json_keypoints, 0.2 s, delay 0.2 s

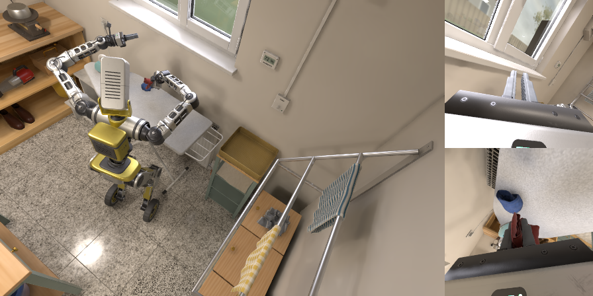R 505 60 1004, 21 61 -76, -82 -31 -48, 13. L 537 167 1316, 63 -75 19, -77 -58 26, 12. Base. Camera -681 -676 2195, 60 6 -80, 33 -93 18
{"right": {"points": [479.2, -13.7, 1096.0, 518.3, 64.7, 1012.3, 491.0, 54.4, 996.5]}, "left": {"points": [461.1, 256.9, 1293.4, 524.7, 157.4, 1320.1, 549.2, 176.0, 1311.9]}, "base": [0.0, 0.0, 0.000]}

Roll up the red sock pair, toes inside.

{"right": {"points": [467.7, 30.3, 1095.2, 512.2, 100.4, 1007.4, 491.3, 90.3, 993.0]}, "left": {"points": [461.1, 257.2, 1293.2, 524.6, 157.7, 1320.1, 549.2, 176.3, 1311.8]}}
